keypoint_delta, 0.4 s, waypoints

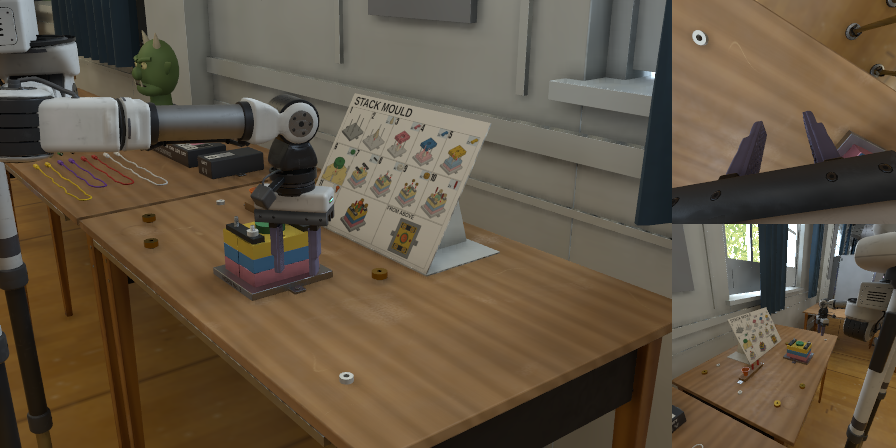R -69 447 1081, 0 100 -1, -97 0 24, 44. Base. Camera 564, -1 33 94, 100 2 0

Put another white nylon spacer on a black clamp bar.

R569551357487500475513500527 B500500500
